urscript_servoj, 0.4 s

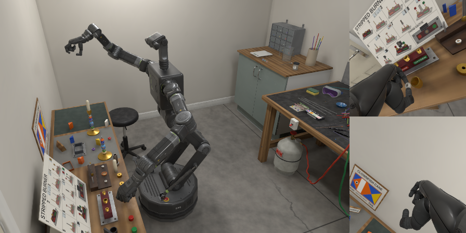R joints 111 43 -59 86 -109 80 -147, 560 -204 1382, 40 16 -90, 89 16 42, 22, tips 16 21 106, 17 72 108, 6 43 74, -10 40 66, -22 39 60. L joints 68 85 -89 64 113 -30 -22, 431 680 888, 5 1 -100, -98 -18 -5, 4, tips 18 -33 106, 18 -60 108, 6 -43 68, -10 -40 60, -21 -40 55. Torso joints 325. Base. Camera 522 1670 1943, -29 -81 -51, -94 34 -1
servoj([1.9340, 0.7442, -1.0363, 1.5075, -1.8993, 1.3990, -2.5605]) # right
rq_move(198) # right
set_thumb([0.016, 0.021, 0.106]) # right
set_index([0.017, 0.072, 0.108]) # right
set_middle([0.006, 0.043, 0.074]) # right
set_ring([-0.010, 0.040, 0.066]) # right
set_little([-0.022, 0.039, 0.060]) # right
servoj([1.1784, 1.4818, -1.5546, 1.1248, 1.9688, -0.5286, -0.3817]) # left
rq_move(245) # left
set_thumb([0.018, -0.033, 0.106]) # left
set_index([0.018, -0.060, 0.108]) # left
set_middle([0.006, -0.043, 0.068]) # left
set_ring([-0.010, -0.040, 0.060]) # left
set_little([-0.021, -0.040, 0.055]) # left
set_torso([0.325])
set_base([0.000, 0.000, 0.0000])

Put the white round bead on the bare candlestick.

servoj([1.9344, 0.7432, -1.0366, 1.5077, -1.9000, 1.3992, -2.5598]) # right
rq_move(196) # right
set_index([0.016, 0.072, 0.108]) # right
set_little([-0.021, 0.039, 0.060]) # right
servoj([1.2862, 1.6006, -1.4644, 1.5225, 1.4857, -0.6835, 0.1564]) # left
rq_move(254) # left
set_thumb([0.018, -0.035, 0.105]) # left
set_index([0.019, -0.055, 0.106]) # left
set_middle([0.006, -0.044, 0.065]) # left
set_ring([-0.010, -0.041, 0.058]) # left
set_little([-0.021, -0.040, 0.053]) # left
set_base([0.000, 0.000, 0.0003])
